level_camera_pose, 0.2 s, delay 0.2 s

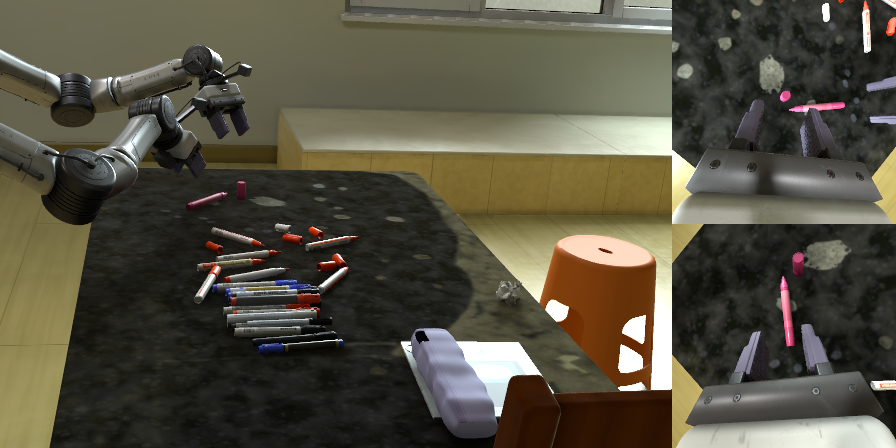R -279 553 1988, 34 73 59, 87 0 -50, 43. L -203 504 2140, 46 76 -46, -71 0 -71, 48. Base. Camera 654, 2 32 95, 100 -6 0
R430638747534573559587500450043 L449626785546576454429500429048 B500500500

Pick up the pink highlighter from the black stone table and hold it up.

R433652751536573559586500448043
